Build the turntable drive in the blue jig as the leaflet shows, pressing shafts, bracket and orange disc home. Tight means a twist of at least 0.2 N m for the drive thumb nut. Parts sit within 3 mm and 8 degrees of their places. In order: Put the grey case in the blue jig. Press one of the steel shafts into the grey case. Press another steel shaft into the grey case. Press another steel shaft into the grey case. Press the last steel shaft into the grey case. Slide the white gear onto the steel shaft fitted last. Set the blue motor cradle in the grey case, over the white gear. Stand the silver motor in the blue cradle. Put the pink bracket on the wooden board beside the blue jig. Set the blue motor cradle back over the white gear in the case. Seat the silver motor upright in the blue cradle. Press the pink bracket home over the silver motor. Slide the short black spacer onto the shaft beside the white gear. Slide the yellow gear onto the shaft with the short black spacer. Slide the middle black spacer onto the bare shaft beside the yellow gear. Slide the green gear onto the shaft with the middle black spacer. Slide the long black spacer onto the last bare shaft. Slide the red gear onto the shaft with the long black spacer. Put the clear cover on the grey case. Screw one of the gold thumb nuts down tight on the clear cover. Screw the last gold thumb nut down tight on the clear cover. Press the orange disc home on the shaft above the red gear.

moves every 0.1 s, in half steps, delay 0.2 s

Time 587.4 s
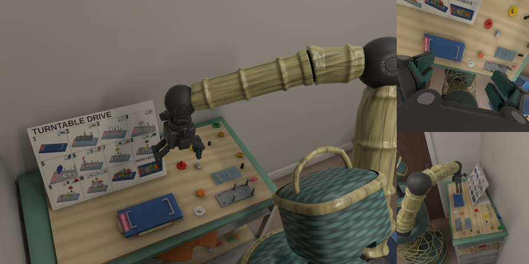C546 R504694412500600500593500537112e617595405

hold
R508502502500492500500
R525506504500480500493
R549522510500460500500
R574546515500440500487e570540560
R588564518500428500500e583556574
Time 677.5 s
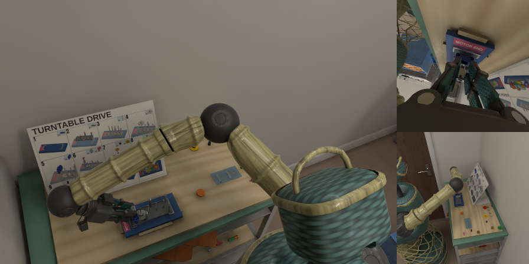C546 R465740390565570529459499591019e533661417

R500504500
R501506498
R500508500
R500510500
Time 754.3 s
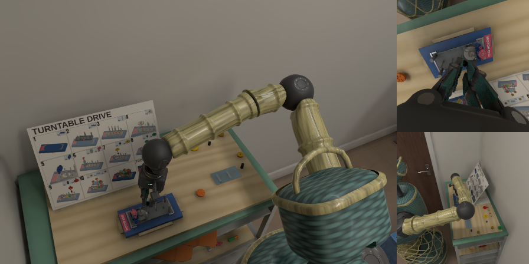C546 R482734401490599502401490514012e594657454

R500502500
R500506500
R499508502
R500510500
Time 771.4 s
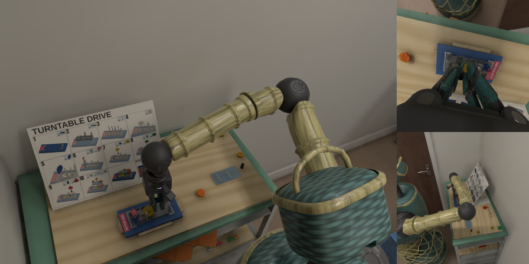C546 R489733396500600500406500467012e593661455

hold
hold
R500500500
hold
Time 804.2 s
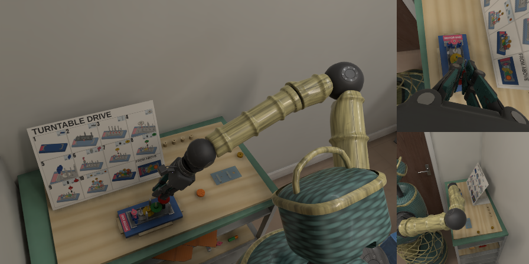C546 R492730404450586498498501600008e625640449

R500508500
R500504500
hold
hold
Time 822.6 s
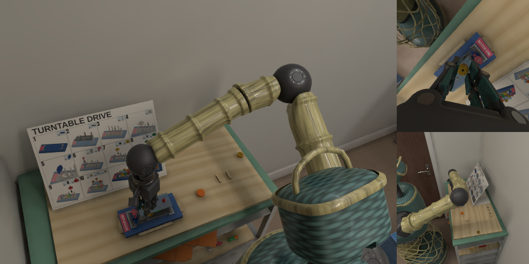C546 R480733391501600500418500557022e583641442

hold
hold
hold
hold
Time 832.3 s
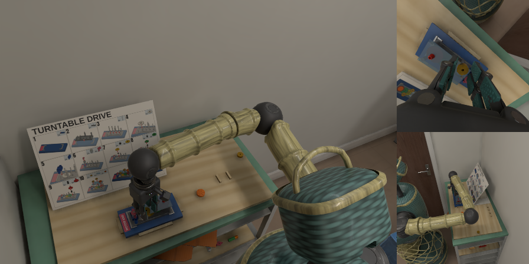C546 R481736392500600500455500411031e579692458

R500500500500396500500e496520500
R500498500500416500500
R500500500500456500500
hold
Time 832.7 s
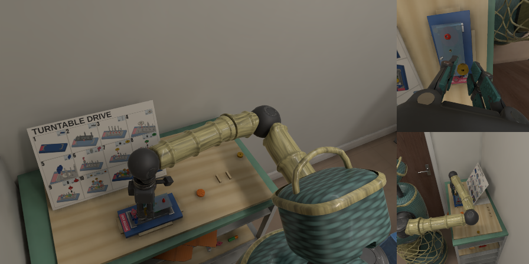C546 R481736392500600500525500403031e579696458

R498500499500498500500
R501500498500500500500e496506498
R501500498
hold
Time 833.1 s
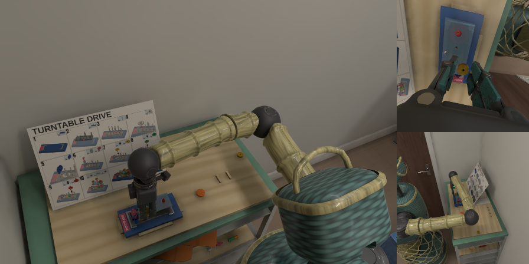C546 R481736392500600500531500405031e579696458

hold
hold
R500502500500500500482
hold
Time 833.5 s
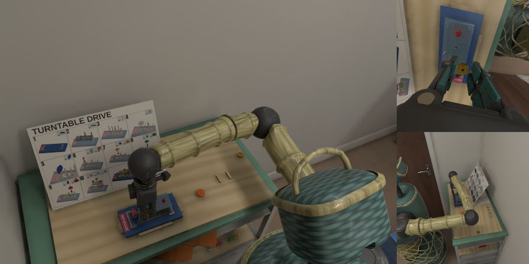C546 R481736392500600500531500405031e579696458

hold
hold
R501498498500520500500
R501498498500560500500e504492502
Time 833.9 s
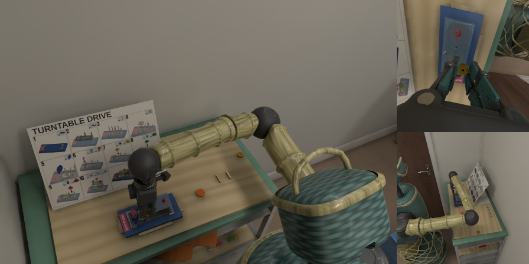C546 R481736392500600500531500405022e579696458

R500498500500592500500e504490502
R498500499500602500500e501482498
R498500499500604500500e504482500
R500498500500604500500e504482500
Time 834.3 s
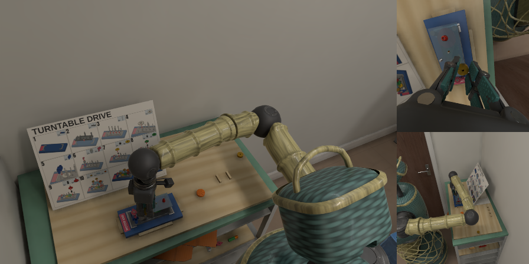C546 R481736391500600500465500406022e579694458

R500498500500606500500e504480500
R500500500500604500500e502474496
R500498500500604500500e504476497
R500498500500606500500e502476496
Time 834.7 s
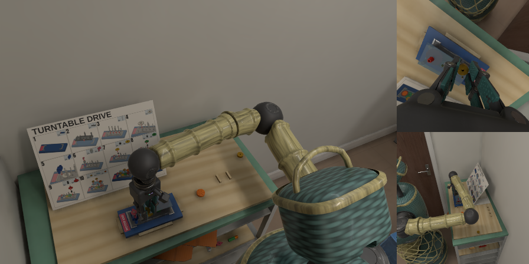C546 R481736392500600500414500449022e580689458

R500500500500604500500e502476496
R500498500500604500500e504476497
R500498500500604500500e504476497
R500500500500604500500e502476496
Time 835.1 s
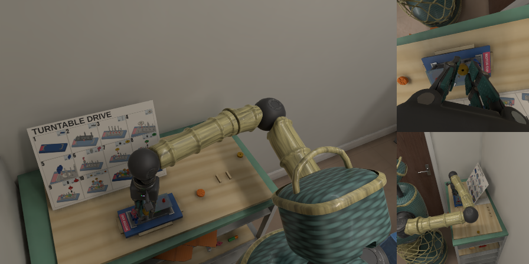C546 R481736392500600500406500534022e581684457

R500500500500604500500e503472495
R500498500500606500500e503472495
R500498500500606500500
R500500500500604500500e504466493
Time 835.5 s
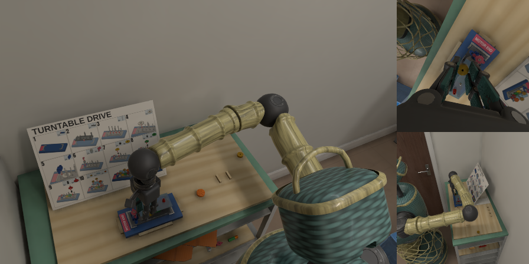C546 R481736392500600500448500585022e581679457

R498500499500604500500e503474495
R500498500500606500500e502470492
R500500500500606500500e505464491
R500500500500604500500e503466490
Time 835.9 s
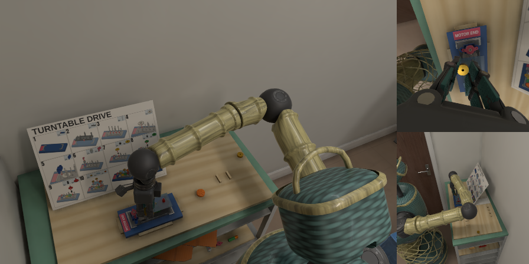C546 R481736392500600500532500595022e582672455

R500500500500604500500e503466490
R500500500500604500500e504462488
R500500500500606500500e504462488
R500500500500606500500e503460486
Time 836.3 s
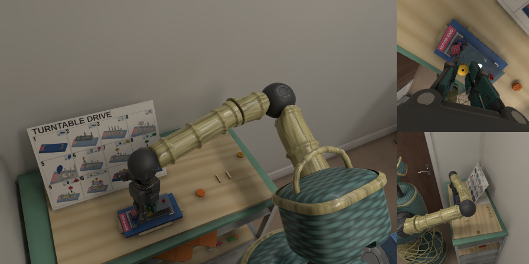C546 R481736392500600500589500545022e583664453

R500500500500606500500e502458483
R500500500500608500500e501454480
R498500499500610500500e500454479
R498500499500598500500e500456479
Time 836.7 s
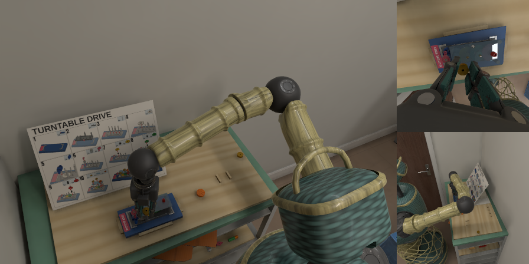C546 R481736392500600500598500478022e583655449

R500500500500556500500
hold
hold
R498500499500500500510
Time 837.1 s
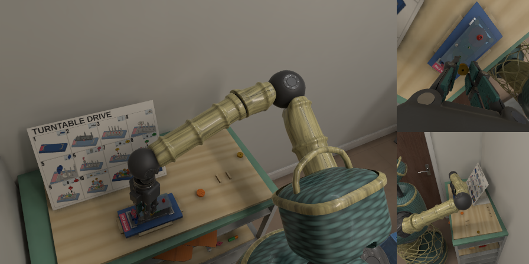C546 R481736392500600500578500437022e583649447

R498500499500500500509
hold
hold
hold
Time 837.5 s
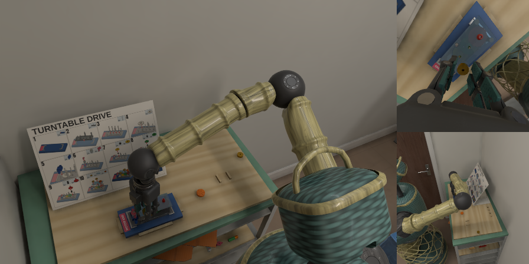C546 R480736391500600500578500437032e583649446

R500500500500468500500e498518508
R500500500500424500500e500538518
R502500501500396500500e498548521
R500500500500390500500e499546520
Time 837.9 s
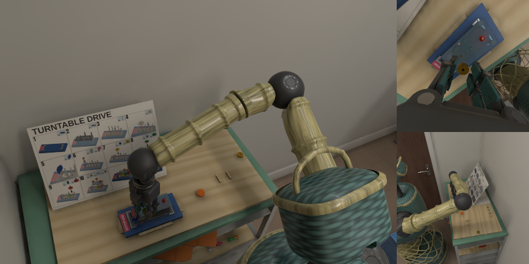C546 R480736391500600500592500460031e583653448

R501500498502392501500e498544517
R501500498500394500500e497540514
R500500500500396500500e497540514
R500500500500396500500e495542513
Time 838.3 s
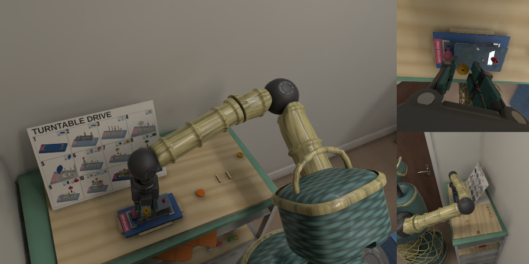C546 R481736391500600500589500546031e583662452

R500500500500394500500e496538512
R500500500500396500500e495534509
R500500500500396500500e496532507
R498500499500396500500e496532507
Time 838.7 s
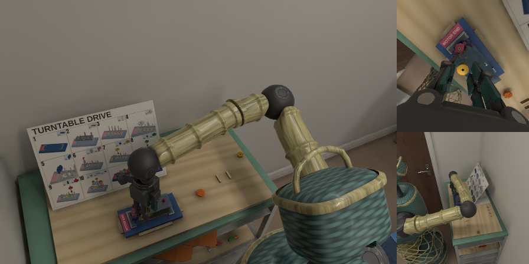C546 R481736392500600500540500592032e582671455

R500500500500396500500e496532507
R501500498500394500500e496532507
R500500500502396501500e497528505
R498500499502396501500e495528504
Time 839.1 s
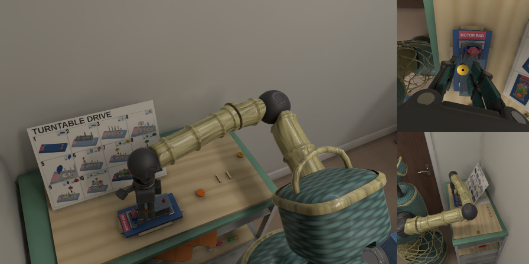C546 R481736391500600500455500589032e582677456

R500500500500394500500e495528504
R501502498500394500500e495528504
R500500500500396500500e495524502
R501500498500396500500e496524503
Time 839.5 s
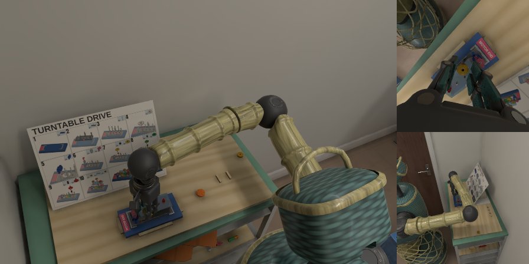C546 R481736392500600500405500532031e581684457

R501500498500396500500e496524503
R500500500500396500500e498524504
R498500499500396500500e496524503
R500500500500396500500e494518499
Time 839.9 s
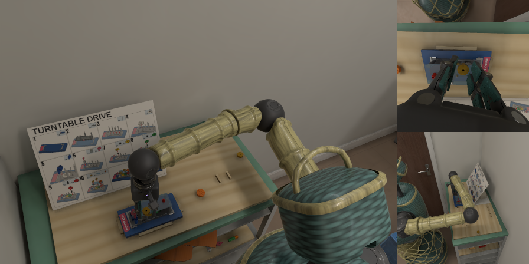C546 R481736391500600500406500466031e580689458

R500500500500396500500e497518501
R501500498500394500500e496520500
R500500500500394500500e494518499
R500500500500396500500e496518500
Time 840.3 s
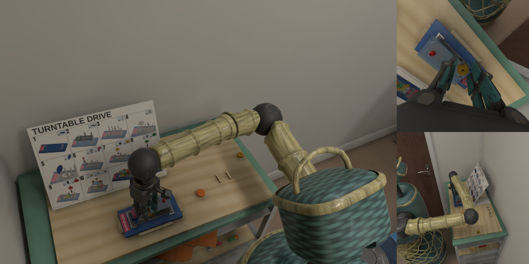C546 R481736391500600500457500410031e579693458

R500500500500396500500e497516501
R501500498500418500500e499516502
R499500497500460500500
R498500499500490500500
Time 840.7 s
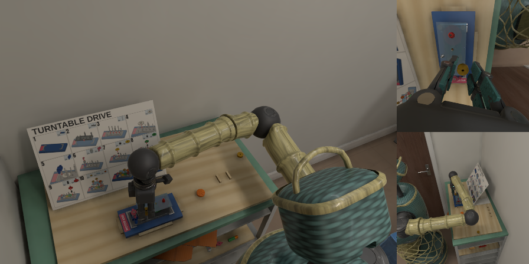C546 R481736391500600500529500404031e579697458

hold
hold
R502500501500500500482
hold
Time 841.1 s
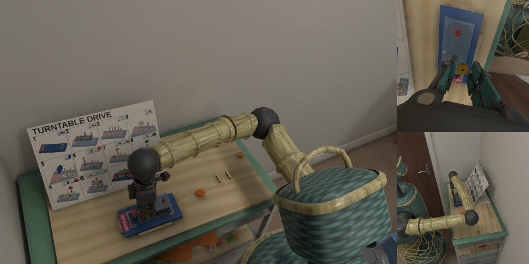C546 R481736391500600500531500405032e578697458

hold
hold
R498500499500508500500
R498500499500544500500e502494501
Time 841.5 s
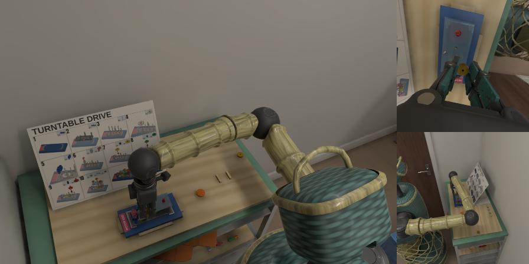C546 R481736392500600500531500405022e579697458

R500500500500582500500e501484498
R500500500500600500500e504484500
R500500500500604500500e504484500
R500500500500604500500e504482500
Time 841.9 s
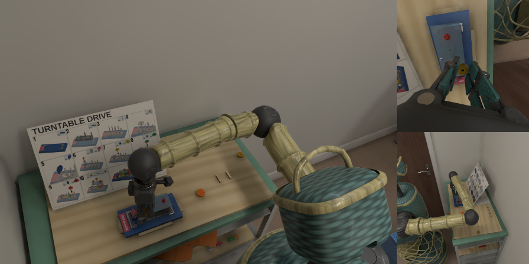C546 R481736392500600500481500402022e579695458

R500500500500606500500e504482500
R500500500500606500500e502476496
R500500500500604500500e502474496
R500500500500604500500e502478496
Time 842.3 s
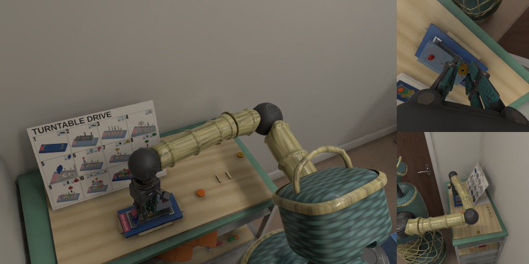C546 R481736391500600500418500443022e580690458

R500500500501604498500e503480499
R500500500501606498500e503480499
R500500500500604500500e502474496
R500500500500604500500e503470495
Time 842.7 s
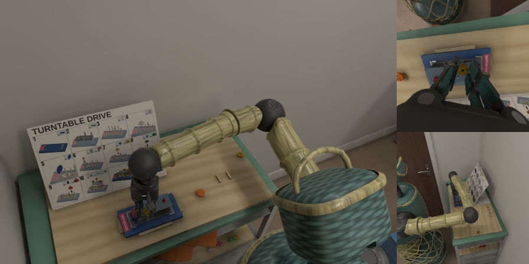C546 R481736391500600500401500517022e581686458

R500500500501606498500e501470494
R500500500500606500500e501472494
R498500499498604499500e502476496
R500500500498604499500e503472495
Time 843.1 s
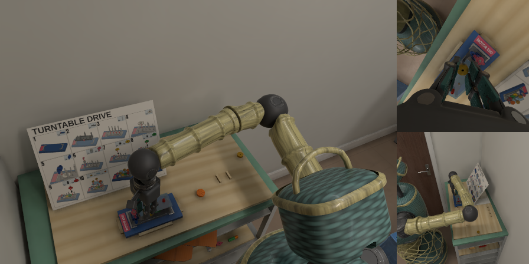C546 R481736392500600500441500581022e581680457

R500500500500606500500e504468493
R500500500500606500500e502470492
R500500500500606500500e502470492
R498500499500604500500e502468492
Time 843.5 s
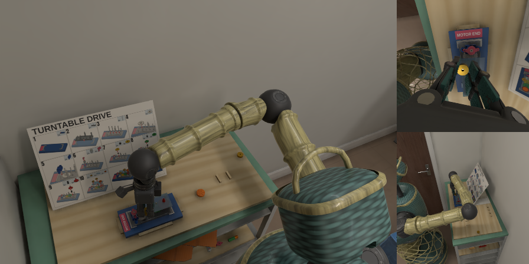C546 R481736392500600500515500599022e582673455

R498500499500604500500e503464490
R498500499500604500500e501464489
R500500500500604500500e502464488
R500500500500606500500e502462488
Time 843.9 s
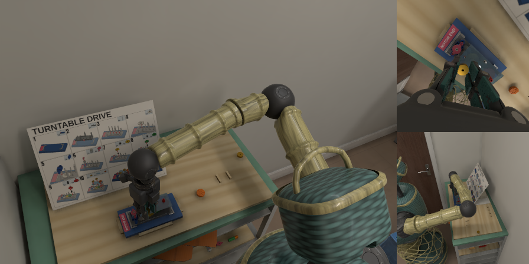C546 R481736392500600500585500553022e582666453

R500500500500608500500e501460485
R498500499500608500500e500456482
R498500499500610500500e501454480
R498500499500608500500e500454479
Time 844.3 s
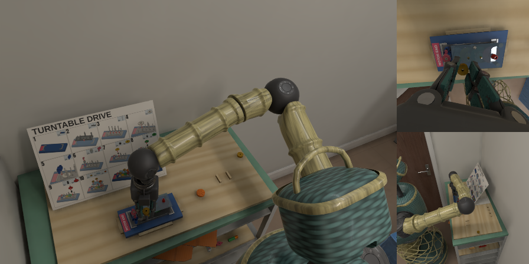C546 R481736392500600500599500486022e583657450

R498500499500574500500
R498500499500530500500
hold
hold
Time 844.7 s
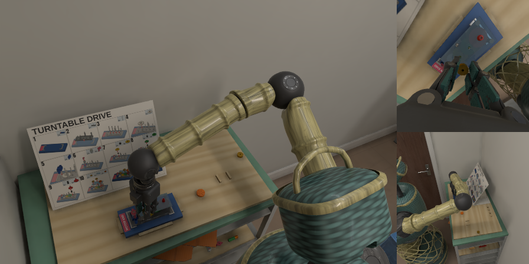C546 R481736392500600500578500437022e583650447

R498500499500498500510
R498500499500498500509
hold
R500500500500500500500
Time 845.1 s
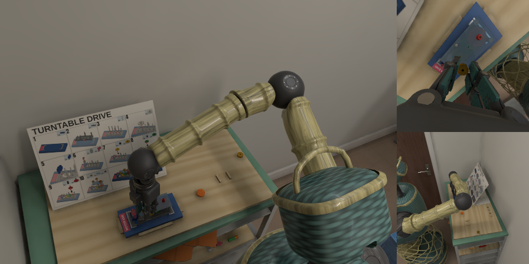C546 R480736391500600500578500437033e583650447

R502500501500484500500e501514507
R500500500500442500500e501530514
R500500500500406500500e499544520
R500500500500392500500e499546520
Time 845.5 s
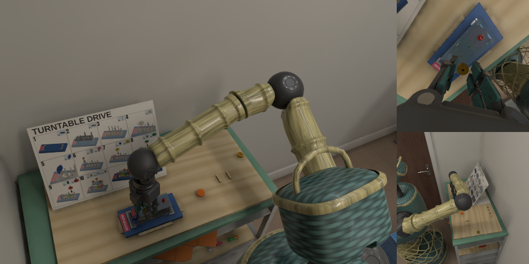C546 R480736391500600500592500462032e583653448

R501500498500390500500e498544517
R501500498500392500500e497542514
R500500500500396500500e497540514
R500500500500396500500e496538512
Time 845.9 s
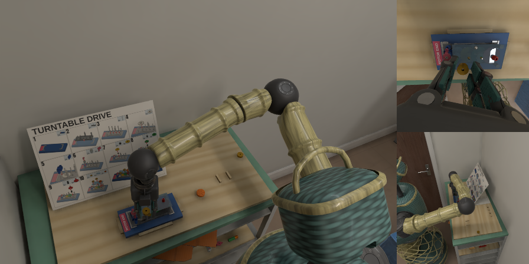C546 R481736391500600500592500540032e583663452

R500500500500396500500e497534510
R498500499500396500500e497536510
R500500500500394500500e495536509
R500500500500394500500e495536509
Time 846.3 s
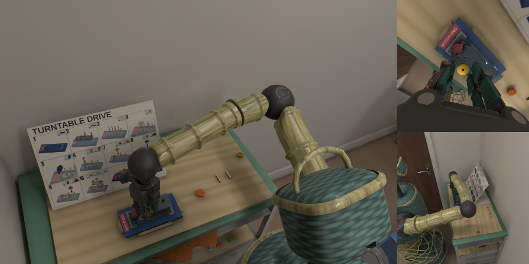C546 R481736391500600500538500592032e582671455

R500500500500396500500e496532507
R498500499500396500500e496532507
R501502498500396500500e495528504
R501500498500396500500e497526505
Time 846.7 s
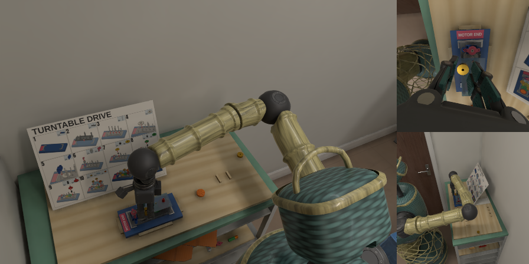C546 R481736392500600500471500596032e581678456

R500500500502394501500e499528506
R500500500502396501500e495524502
R500500500500396500500e496524503
R501500498500396500500e496524503
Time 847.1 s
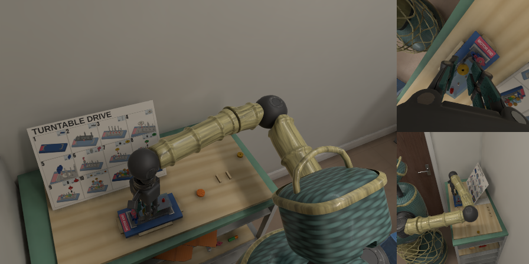C546 R481736392500600500413500548032e581684457

R500500500500394500500e496524503
R500500500500396500500e498526504
R498500499500396500500e496524503
R501500498500394500500e494518499
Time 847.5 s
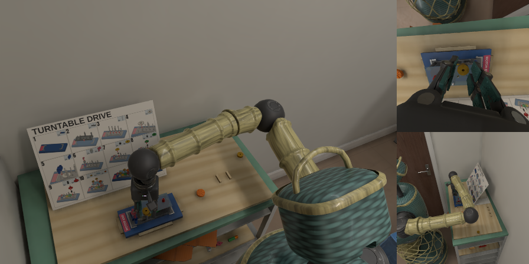C546 R481736392500600500406500465032e580689458

R501500498500394500500e497518501
R501500498500396500500e496518500
R500500500500396500500e494516499
R500500500500396500500e496518500
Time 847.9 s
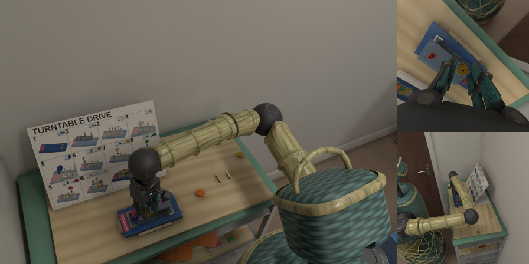C546 R481736391500600500459500409032e579693458

R500500500500396500500e497518501
R500500500500406500500e499518502
R498500499500442500500
hold
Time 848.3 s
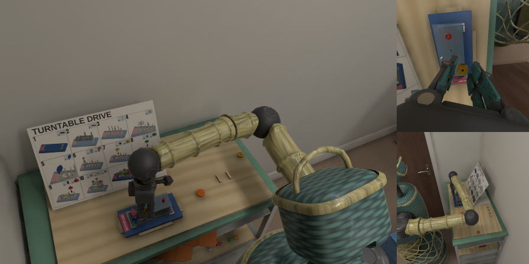C546 R481736392500600500527500404032e579697458

hold
R500500500500500500482
hold
hold
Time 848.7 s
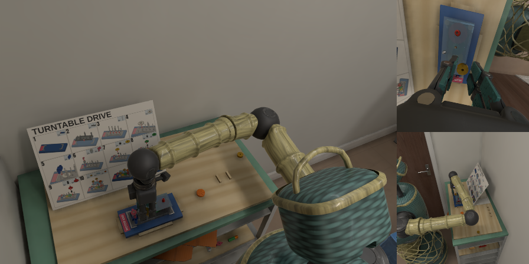C546 R481736391500600500531500405027e578697458

hold
hold
R501500498500528500500e502500501
R501500498500570500500e501488498
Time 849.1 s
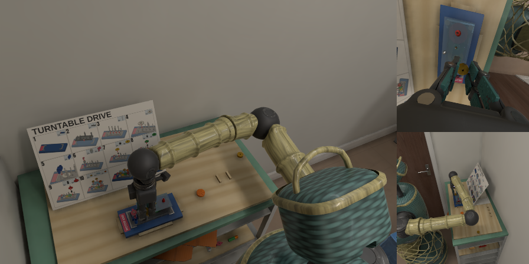C546 R481736391500600500531500405022e578697458

R500500500500596500500e503482499
R500500500500602500500e501482498
R500500500502604501500e501480498
R500500500500606500500e503484499
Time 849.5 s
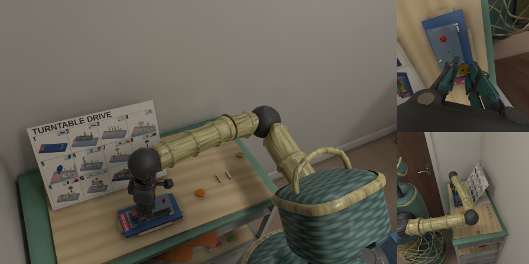C546 R481736391500600500470500404022e579694458

R500500500501606498500e501480498
R500500500501604498500e501478498
R500500500501604498500e503478499
R500500500500604500500e500474496
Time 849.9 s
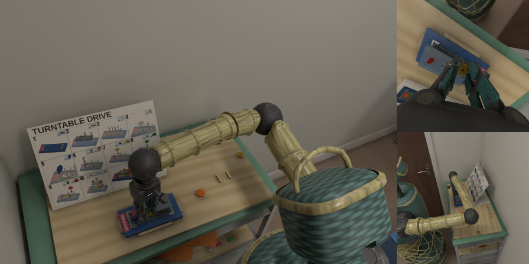C546 R481736392500600500412500453022e580690458

R500500500501604498500e502474496
R500500500501606498500e502474496
R500500500500606500500e502476496
R500500500500604500500e502476496
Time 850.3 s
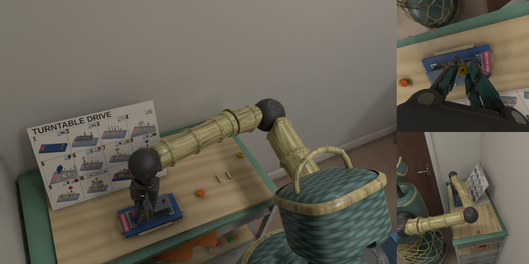C546 R481736392500600500407500537022e581685457

R500500500500604500500e504476497
R500500500500604500500e503472495
R500500500500604500500e503472495
R500500500500606500500e503472495
